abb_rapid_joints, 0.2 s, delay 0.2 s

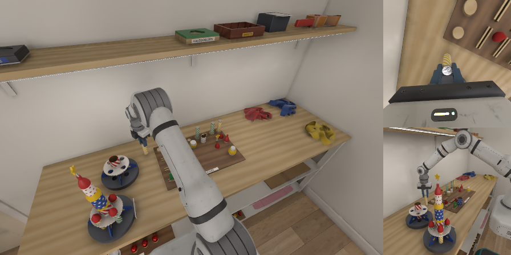R joints -9 54 75 0 51 71, 708 101 891, 0 0 -100, -88 -47 0, 23. Torso joints 547. Camera 1 115 1586, 68 -31 -66, -42 -91 0
MoveAbsJ [-8.9,54.1,75.3,-0.3,50.6,70.8], vmax, fine, tool0;
g_MoveTo 23.0;
Set_torso [546.8];

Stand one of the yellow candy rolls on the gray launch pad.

MoveAbsJ [-12.3,49.4,75.2,-0.2,55.5,88.5], vmax, fine, tool0;
g_MoveTo 18.1;
